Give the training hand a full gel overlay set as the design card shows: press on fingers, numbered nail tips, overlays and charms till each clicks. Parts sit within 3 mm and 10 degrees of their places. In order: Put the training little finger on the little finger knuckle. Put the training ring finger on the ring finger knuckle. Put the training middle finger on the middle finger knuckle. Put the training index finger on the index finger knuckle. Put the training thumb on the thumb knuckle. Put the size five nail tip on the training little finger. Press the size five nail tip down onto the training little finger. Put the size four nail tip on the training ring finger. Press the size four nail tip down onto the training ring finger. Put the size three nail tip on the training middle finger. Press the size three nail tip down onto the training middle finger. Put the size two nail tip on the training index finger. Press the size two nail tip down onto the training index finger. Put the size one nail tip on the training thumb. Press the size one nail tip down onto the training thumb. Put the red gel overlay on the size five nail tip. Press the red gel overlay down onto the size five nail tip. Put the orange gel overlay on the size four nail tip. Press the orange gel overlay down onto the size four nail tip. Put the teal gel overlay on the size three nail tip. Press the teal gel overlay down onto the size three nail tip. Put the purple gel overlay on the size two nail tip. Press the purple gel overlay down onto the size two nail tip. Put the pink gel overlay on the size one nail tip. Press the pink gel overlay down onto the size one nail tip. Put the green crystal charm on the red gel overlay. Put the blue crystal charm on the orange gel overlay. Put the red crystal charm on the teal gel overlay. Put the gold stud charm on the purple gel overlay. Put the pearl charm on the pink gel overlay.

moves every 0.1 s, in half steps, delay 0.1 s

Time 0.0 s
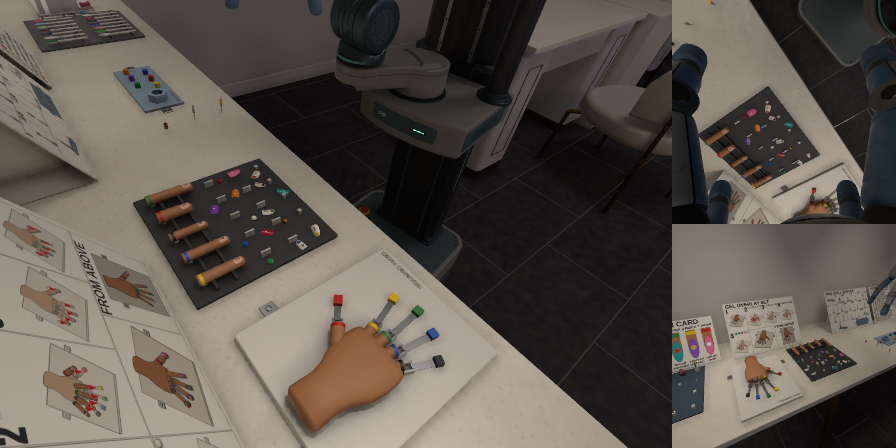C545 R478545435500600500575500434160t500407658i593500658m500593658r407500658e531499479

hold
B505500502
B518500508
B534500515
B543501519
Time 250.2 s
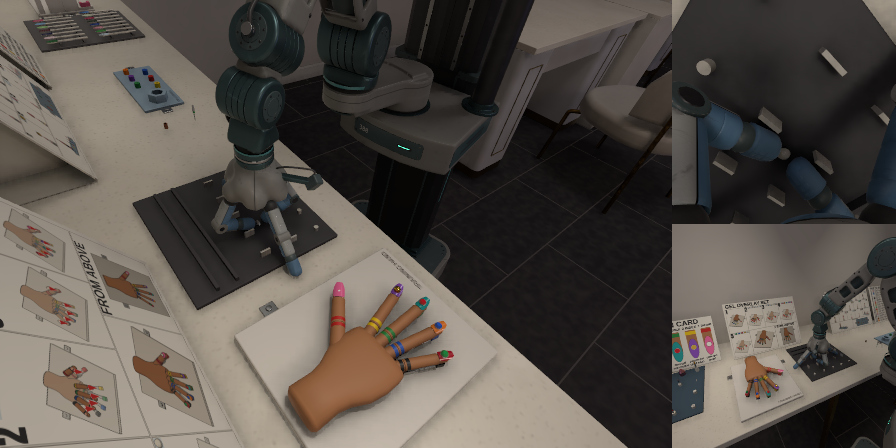C545 R475627371498600503420500440013t500484627i626500636m500516627r374500637e499507410

Rt500505500m500495500
Rt500505500m500495500
Rt500505500m500495500
Rt500503500m500498500
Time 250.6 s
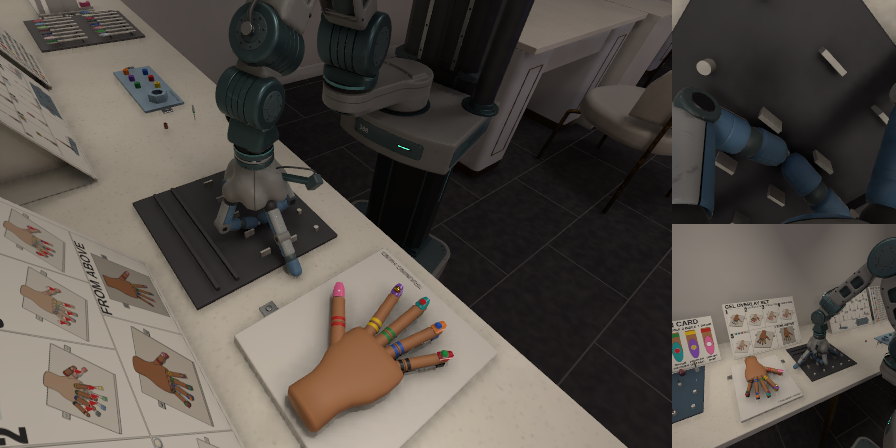C545 R475627371498600502420500440002t500490628i626500636m500511628r374500637e499507410

Rt500501498i497500503m500498497
Rt500502496i494500506m500496495r506500505
R499496502i493500507r507500507
R499474502t500502498r507500506
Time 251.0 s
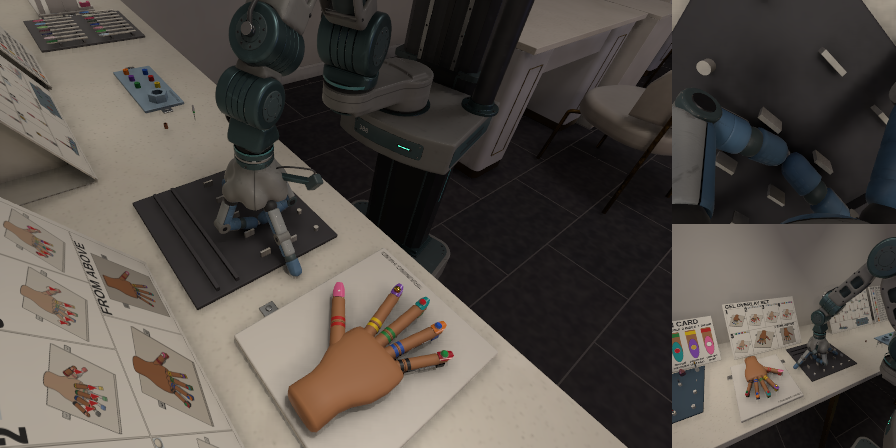C545 R475627371498600502420500440002t500490627i625500637m500511628r375500637e499507410

R501450498500502500500i493500506m500496497r507500506e510484536
R506430494500504500500i492500506r507500505e517478543
R517422482500516500500i493500505r507500505
R537424460499532497500i493500505r507500505
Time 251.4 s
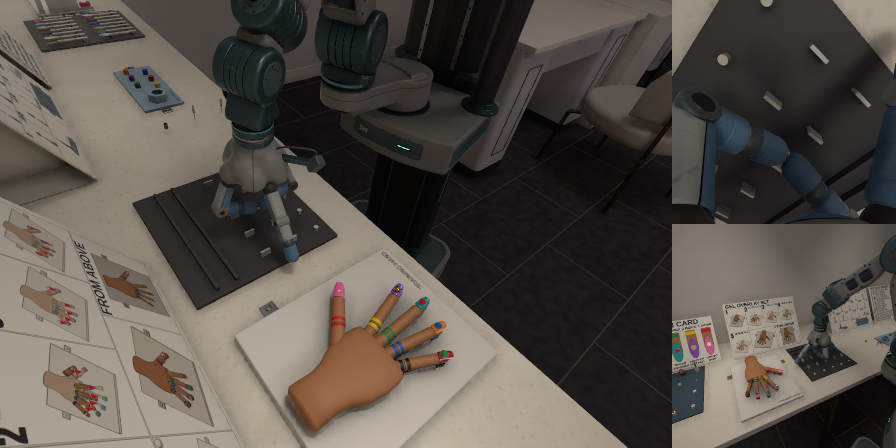C545 R476616371498600502419499442002t500490627i616500645m500511628r384500645e501504416

R556434438499546497500i493500505m500496496r507500505
R565450428500556500500i493500505r507500505
R571468422500562500500i494500504r507500504
R575482420498562499500
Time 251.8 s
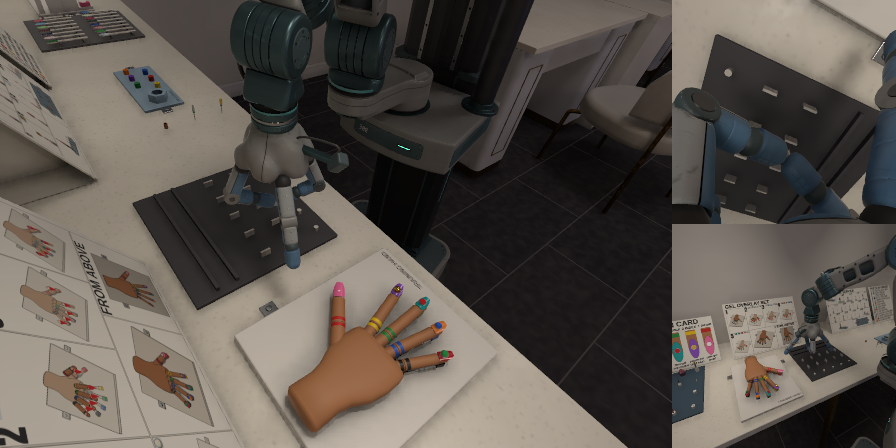C545 R487603358499600502404500473002t500490628i608500651m500511628r392500650e509501416

R574492422498562499500i499500500
R572502421498562499500r503500502
R569512426497558501500i499500500r502500501
R561522435497552501500i497500502
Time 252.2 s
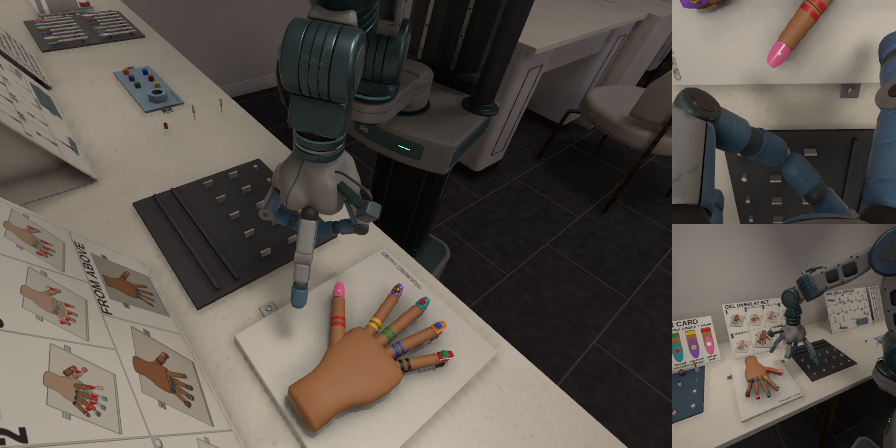C545 R502602341500600502402500518002t500490628i605500652m500511628r397500653e517503404

R545532451497540501500
R529542467497526501500
R517542482497514501500
R506536494
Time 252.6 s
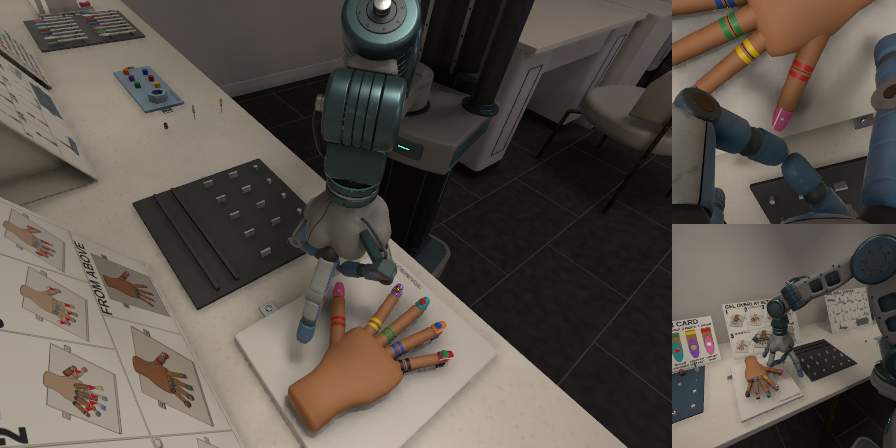C545 R511610332500600501410500543002t500490628i603500654m500511628r398500653e522507393

R503524499i501500499
hold
R499502502
Ri499500500
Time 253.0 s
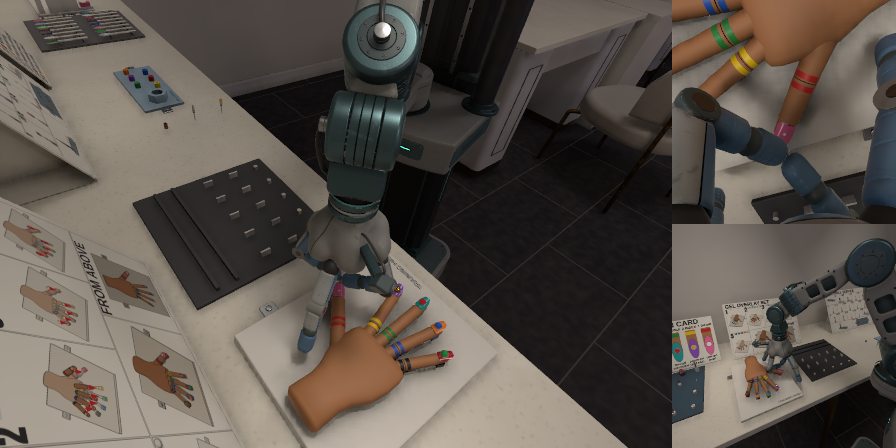C545 R512614331500600500410500544002t500490628i603500653m500511628r398500653e523509391

hold
R500502500i499500500m500495496r499500500
R501510498t500504496i501500500m500492493r499500499
R499518497t500506494i499500501m500490490r501500501
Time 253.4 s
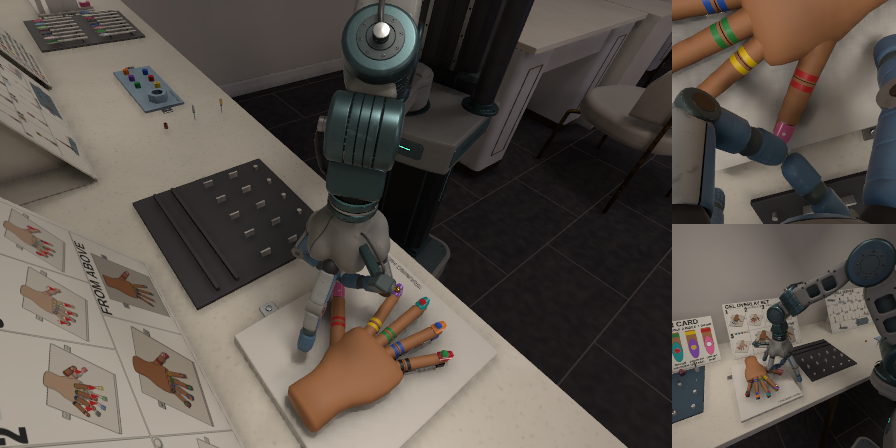C545 R511614331500600500410500544002t500490628i602500653m500511628r397500653e522509391

R499522497i497500502r503500501
R500520500t500506495i496500502r504500502
R499518502r504500502
R500514500i497500501
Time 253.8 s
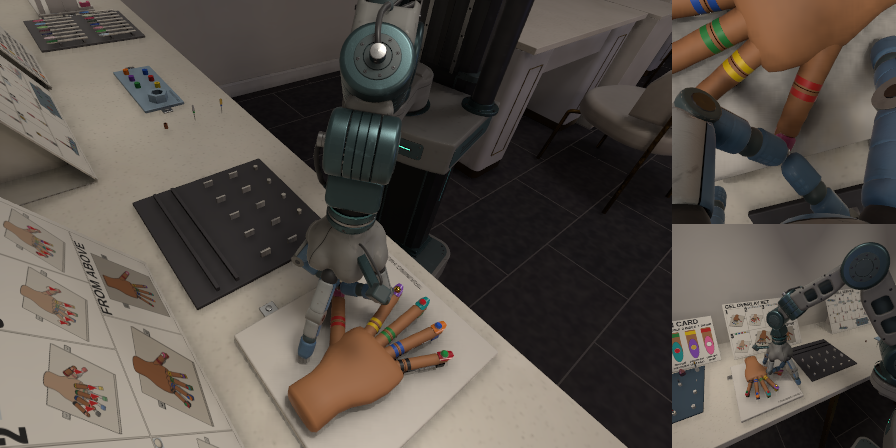C545 R511619331500600500410500544002t500490627i600500655m500511628r400500655e522511388

R499516502
R500518500
R499518502
hold
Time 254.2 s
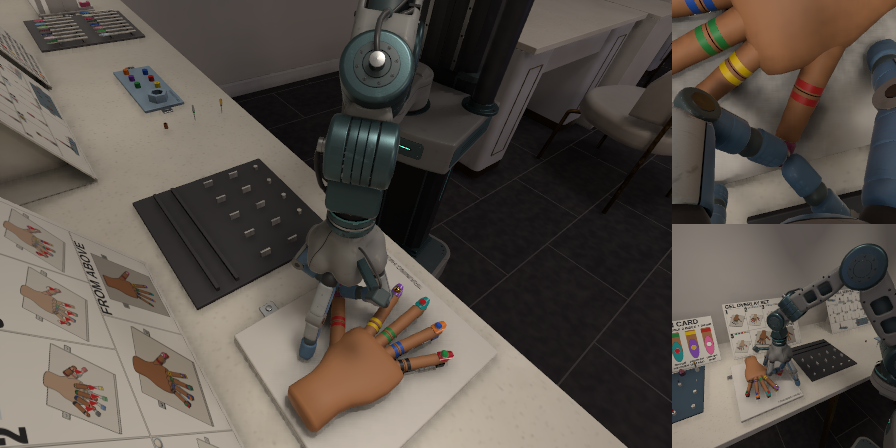C545 R511620331500600499410500544002t500490626i597500656m500511626r402500656e522511387

hold
R499506502t500503499m500495497
R499498502t500500501m500500501
R499480502t500498500m500502500
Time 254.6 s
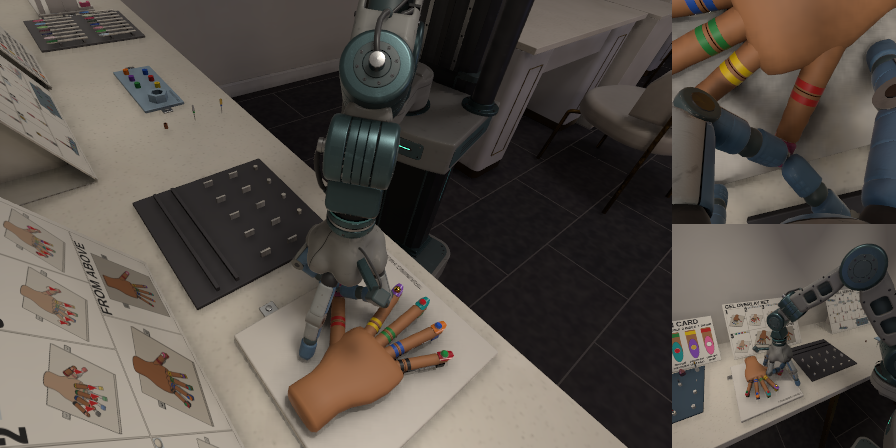C545 R511620331500600500410500544002t500490626i597500656m500511627r402500656e522511388

R501460503t500495500m500505500
R502438501i503500498m500504500r497500498
R505428503t500496500i513500493m500503500r486500492
R507430507i515500491r485500491
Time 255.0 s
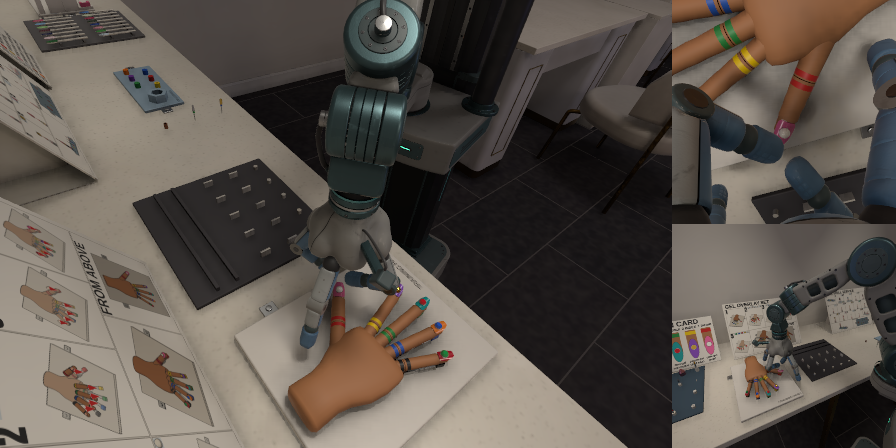C545 R512611331500600500410500544010t500486627i599500655m500515627r401500655e523508391

R512440511t500499501i519500488m500501501r485500491
R516460513t500499501i515500489r487500491
R516476513i511500491r489500491
R511490509i507500495
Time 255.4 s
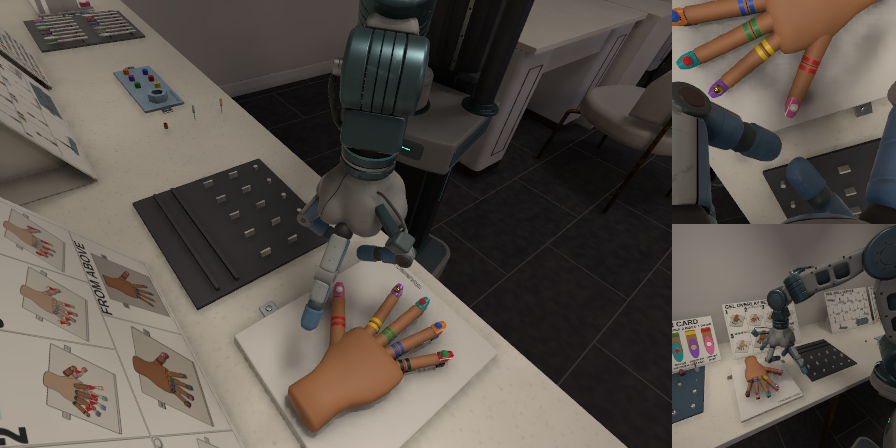C545 R514600334500600499410500544013t500484627i619500642m500516627r382500644e525504398

hold
Rr498500498
hold
Rr499500499
R499494509t500488500m500512500
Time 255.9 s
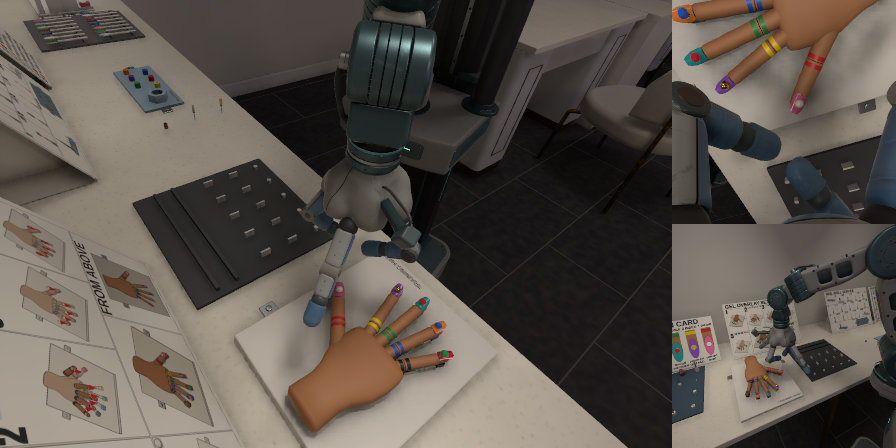C545 R515599334500600500410500544013t500484628i624500638m500516628r377500639e526504399

R498484525t500479511m500523515
R496472545t500473526m500533530
R493460565t500467527m500533526
R492450581t500461517m500538515
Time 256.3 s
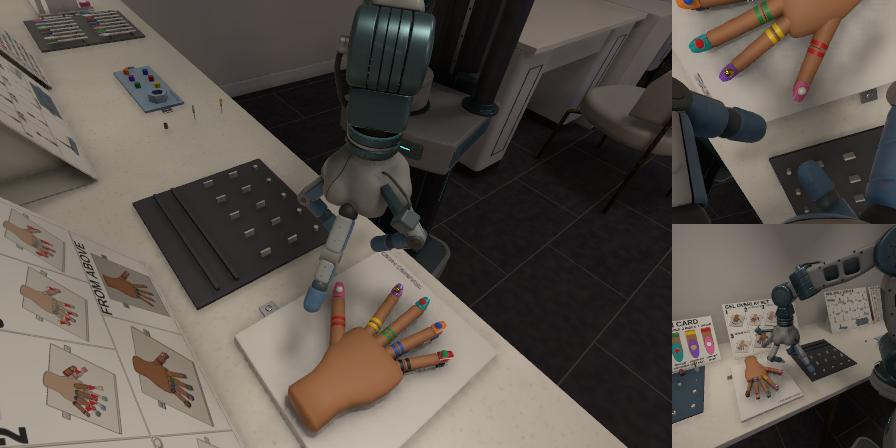C545 R515596339500600500410500544052t500464640i624500638m500535642r376500638e526502405

R489442596t500462506m500538505e497482606
R491440600t500467501m500533502
R489444596m500521501
R493452582t500490499m500514499
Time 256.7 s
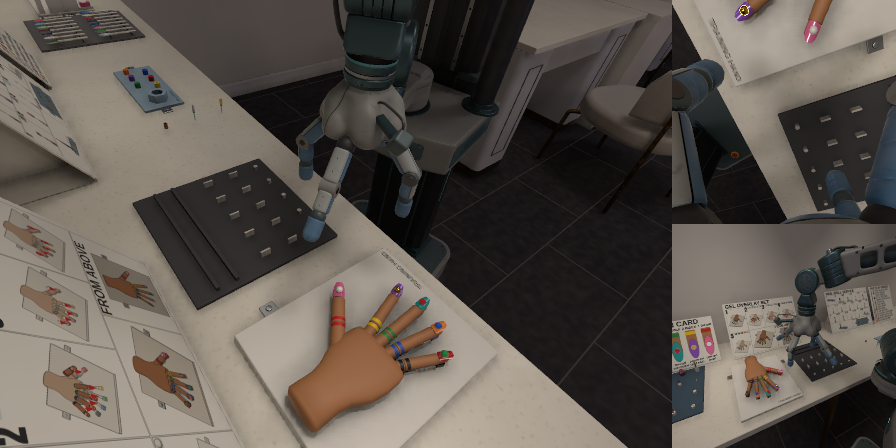C545 R513584358500600499410500544144t500417658i624500638m500580658r376500638e526498426

R495460569m500507499
R495468554t500498500
R495476540
R496484524
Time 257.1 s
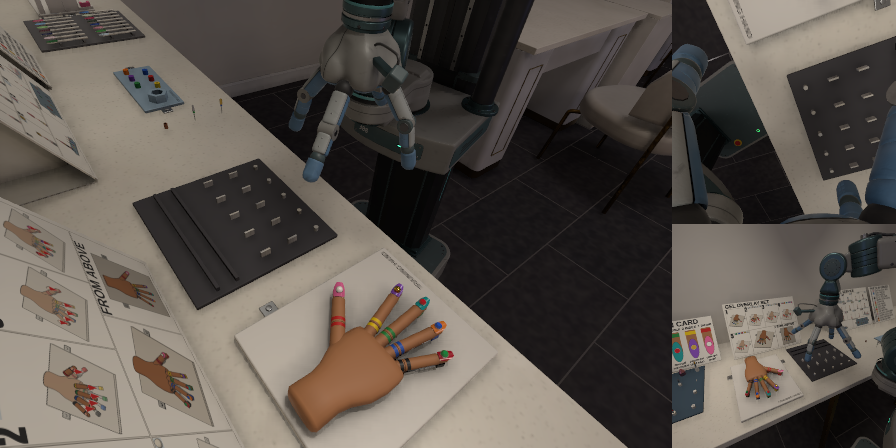C545 R512576373500600499410500544160t500407657i624500638m500593657r376500638e528499443

hold
R501498503
hold
hold
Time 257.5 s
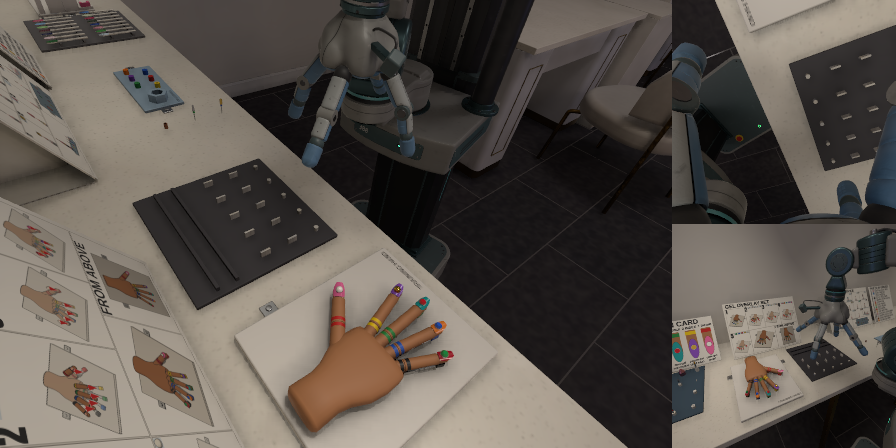C545 R511574376500600500410500544160t500406657i624500638m500594657r376500638e528500446

hold
hold
hold
hold
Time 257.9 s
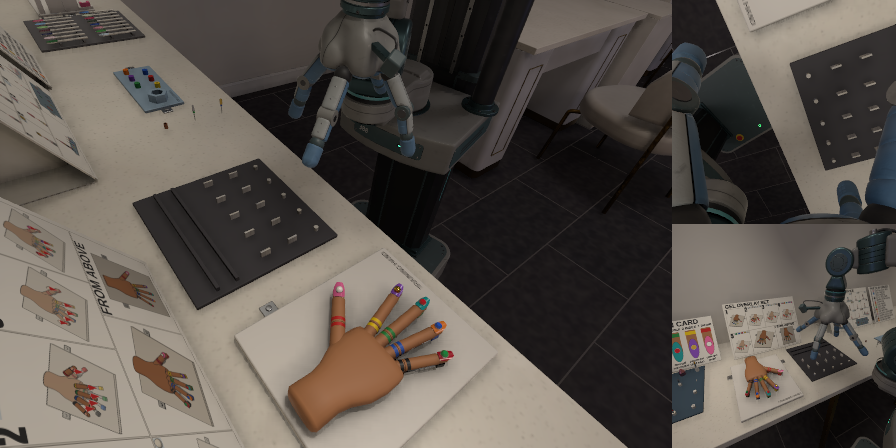C545 R512574376500600500410500544160t500406657i624500638m500594657r376500638e528500446

hold
hold
hold
hold
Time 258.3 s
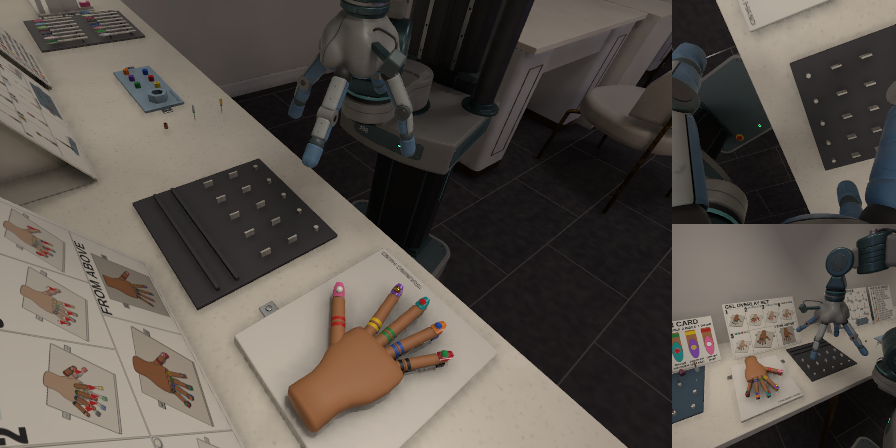C545 R512574376500600500410500544160t500406657i624500638m500594657r376500638e528500446

done
